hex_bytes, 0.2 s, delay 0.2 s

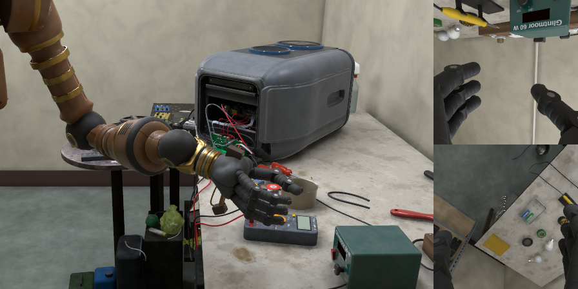R -117 -12 496, 0 100 0, 66 0 75, 126, tips 0 -75 145, 23 74 147, 0 74 147, -23 74 147. L 136 377 804, 88 24 -42, 45 -9 89, 60, tips 0 40 145, 23 -38 147, 0 -38 147, -23 -38 147. Camera 544, 1 33 95, 100 -3 0

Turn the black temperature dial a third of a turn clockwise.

7E87EE8098008008030008008008008008008008008008008008008008C67968B572F9A665285C800800800800800800800800800800800800
